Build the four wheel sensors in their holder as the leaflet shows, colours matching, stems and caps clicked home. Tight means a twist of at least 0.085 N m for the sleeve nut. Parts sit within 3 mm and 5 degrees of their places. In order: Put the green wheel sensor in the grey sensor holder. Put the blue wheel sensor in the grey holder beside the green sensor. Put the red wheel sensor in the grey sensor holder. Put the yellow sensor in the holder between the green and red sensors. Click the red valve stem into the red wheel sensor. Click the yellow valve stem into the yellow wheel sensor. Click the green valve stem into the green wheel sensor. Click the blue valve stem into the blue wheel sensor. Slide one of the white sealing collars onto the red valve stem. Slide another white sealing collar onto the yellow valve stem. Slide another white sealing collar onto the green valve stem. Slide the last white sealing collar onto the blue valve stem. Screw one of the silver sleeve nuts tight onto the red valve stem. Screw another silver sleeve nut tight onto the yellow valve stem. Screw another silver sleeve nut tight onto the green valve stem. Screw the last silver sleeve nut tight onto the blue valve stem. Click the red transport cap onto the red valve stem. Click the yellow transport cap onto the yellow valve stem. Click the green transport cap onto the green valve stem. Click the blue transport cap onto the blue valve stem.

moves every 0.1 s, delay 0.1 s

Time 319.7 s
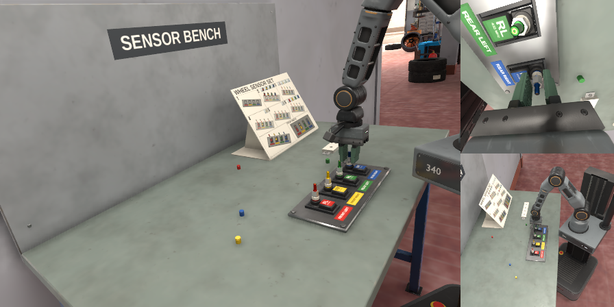C520 R580598470499600501419499559023e604471444

R500500500500452500500
R500500500500470500500
R500500500500490500500
hold
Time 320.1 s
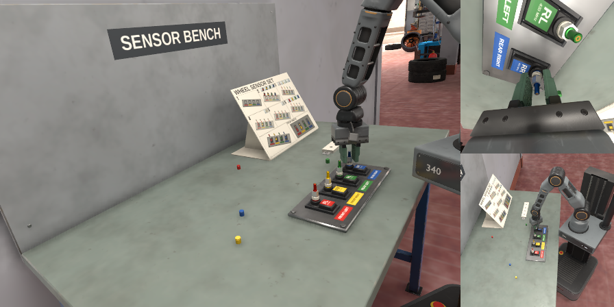C520 R580598470499600501400499507023e604471444

R500500500500500500477
hold
hold
hold
hold
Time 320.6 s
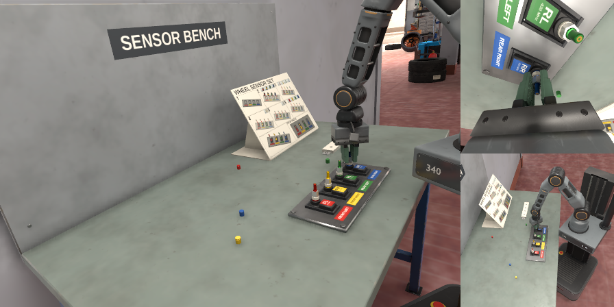C520 R580598470499600501400499506014e604471444

hold
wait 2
R500500500500523500500
R500500500500545500500
R500500500500551500500
